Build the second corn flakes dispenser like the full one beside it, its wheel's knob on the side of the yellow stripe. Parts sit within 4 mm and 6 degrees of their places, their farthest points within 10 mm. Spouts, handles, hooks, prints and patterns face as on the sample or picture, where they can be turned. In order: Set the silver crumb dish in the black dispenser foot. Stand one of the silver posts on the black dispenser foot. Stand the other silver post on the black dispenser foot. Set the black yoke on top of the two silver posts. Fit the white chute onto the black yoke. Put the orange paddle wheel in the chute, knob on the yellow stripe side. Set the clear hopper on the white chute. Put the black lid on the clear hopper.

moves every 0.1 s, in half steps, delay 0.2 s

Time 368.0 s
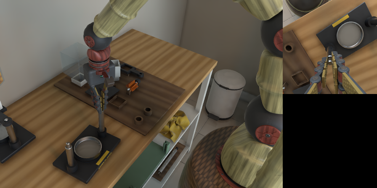C540 R474669431499600500414500448009e536523394

R508522497
R508522497
R509522497
R509522495
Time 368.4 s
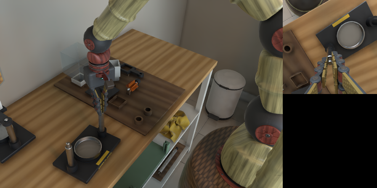C540 R474671431499600501414500448009e534524395

R511522494
R513526494
R513532494
R514536491
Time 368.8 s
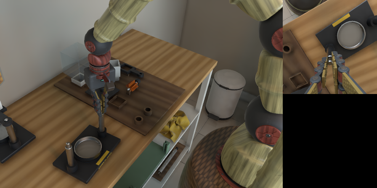C540 R474672431499600501414499448009e534524395

R516538491
R502496499500500500500
R502496499497500499500
hold
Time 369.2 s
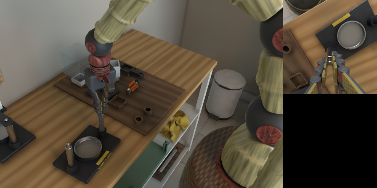C540 R474672431498600501414499448009e534525395

hold
R506496498501500502500
hold
hold
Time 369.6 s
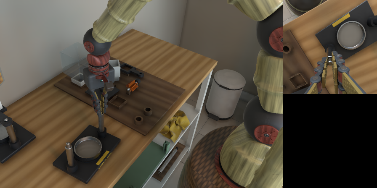C540 R474672431499600501414500448009e534524395

R504494499
R504492499497500499515
hold
hold
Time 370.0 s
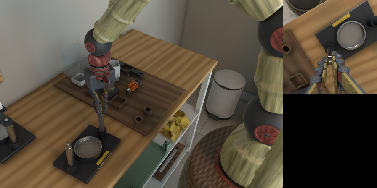C540 R474672431499600500414500448009e535524395

R504492501500500500500
hold
hold
hold
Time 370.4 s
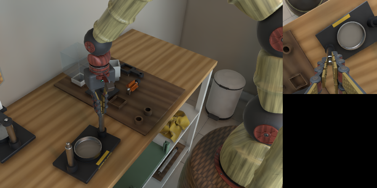C540 R474672431499600500414500448016e535524395

hold
R502494499
R502478499
R504462499
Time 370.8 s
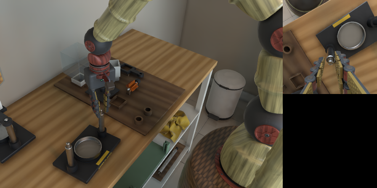C540 R474672431500600500414500448024e535524395

R504448501
R505450515500496500500
R510466543498488501500
R514490567496480501500
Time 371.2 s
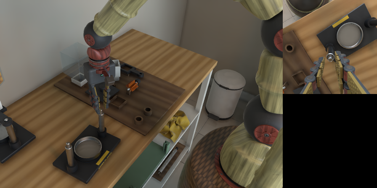C540 R475662432499600500415500447024e539520393

R517514583497474503500
R521532590497472503540
R527536594497470503540
R530534597499470503540
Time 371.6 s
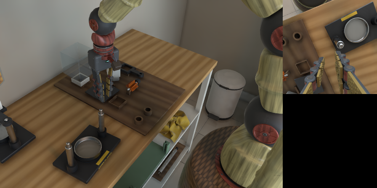C540 R477664447498600498424497435024e539524403

R533532599499468504540
R535530600499468504540
R540526601499468504540
R542520600500468506540
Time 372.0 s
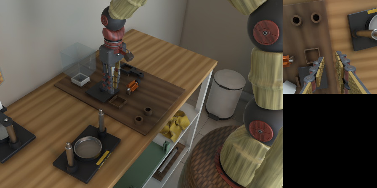C540 R483672468497600494442493419033e538532417

R543518599500468506540
R542516600500468506540
R536518602499468504540
R526520605499468504540
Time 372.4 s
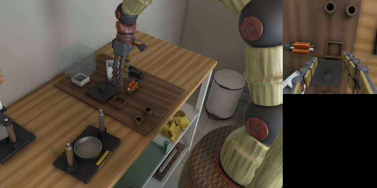C540 R492677490494599491463490408068e542540432

R518520604500466506538
R509522604500468506500
R501522605503468508500
R495524601503470508500
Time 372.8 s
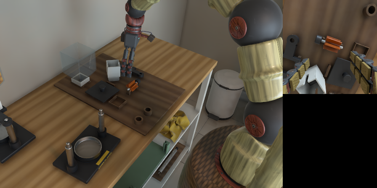C540 R498682516492599487491486401107e543555447

R488522590502474506500
R486520578502476506500
R485516564502480506500
R489510548504486505500
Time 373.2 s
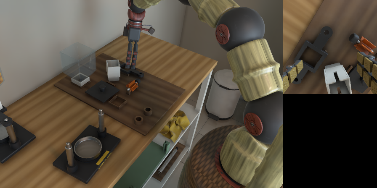C540 R496688537491598485512486402119e542576460

R491506530503492503500
R495500516503496501500
hold
R499496498
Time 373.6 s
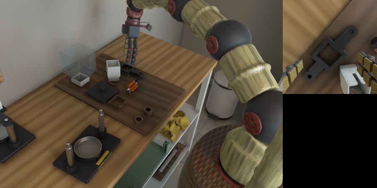C540 R495690546490598484520487403119e542588464

hold
hold
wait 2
R499494492
hold
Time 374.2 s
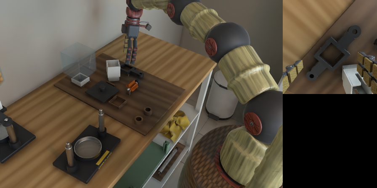C540 R494691546490598485520487403119e542589464

R500494494500498500500
hold
hold
hold
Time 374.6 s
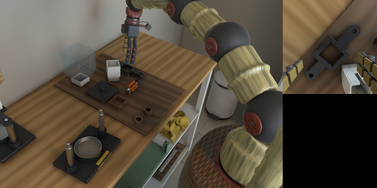C540 R494690546490598485521487403119e541588464

R499512492
R500528487
R497544486498500501500
R496544489498500501473
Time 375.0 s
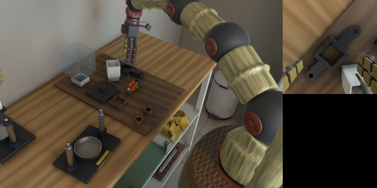C540 R494693545490598485521487403119e541590464

R498538488
R497522492
R500508494
hold
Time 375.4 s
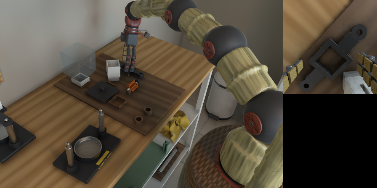C540 R493703544490598483521486403116e540596465

hold
hold
hold
R501482496
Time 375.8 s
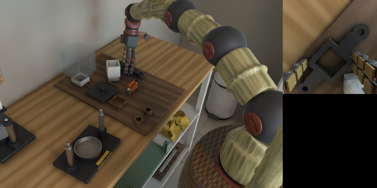C540 R493703544490598484521486403102e540596465

R501466496
R501448496
R502440493
R502426493500502500500
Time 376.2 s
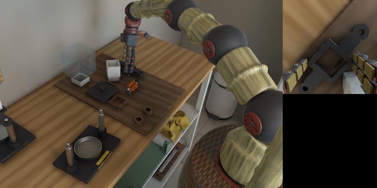C540 R493699544490598484521486403102e541591464

R501416489
R498406473499506498500
R495408453501512496500
R493428427500522494500
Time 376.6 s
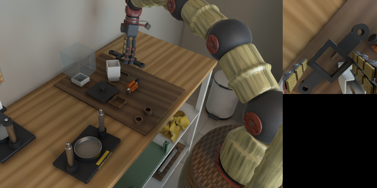C540 R493681541489598484519486403102e542577461

R491456404499528492500
R490486394499532492500
R489502392500532494500
R489506392498532494500
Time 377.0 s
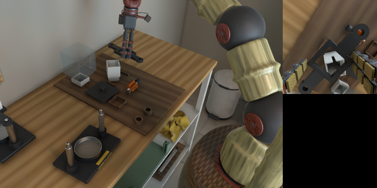C540 R491671526491599487501487401102e541555448

R489500392498532494500
R489492392500532494500
R489486390500532494500
R487480391500532494500
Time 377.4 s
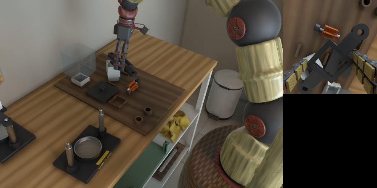C540 R488672500493599490473489404102e540542434

R488476392500532494500
R488474394500532494500
R489472396501532496500
R489472396501532496500
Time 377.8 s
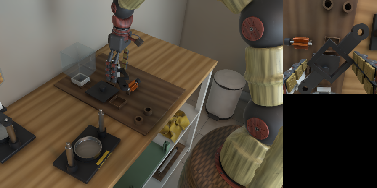C540 R485669479495600493452491412102e540532419

R489474396499534496500
R488478394499534496500
R486482395501532496500
R486486395501532497500
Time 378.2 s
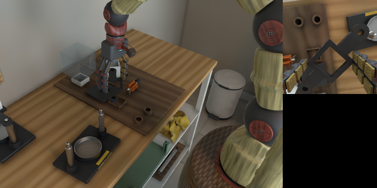C540 R482664453497600496429494429102e541523404

R486490395501534497500
R486494395501534497500
R488498399501532497500
R489500409501528497500
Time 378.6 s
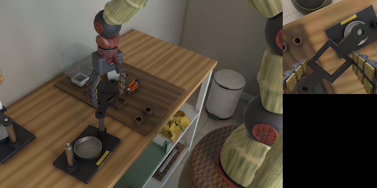C540 R478662430498600499414498449102e542519391

R491502423499524498500
R492504437500520500500
R494508451500516500500
R499512471500510500500
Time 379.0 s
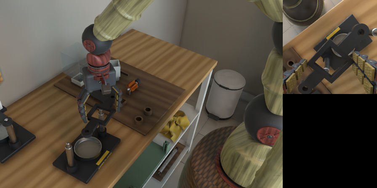C540 R475663413500600501406500467102e541518384

R501516489
R502510499
R503500501
hold
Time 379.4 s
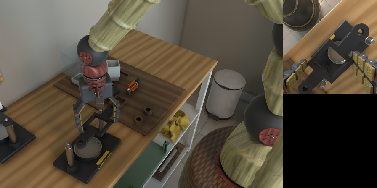C540 R474667409500600501404501471102e539519383

hold
hold
hold
R503496503
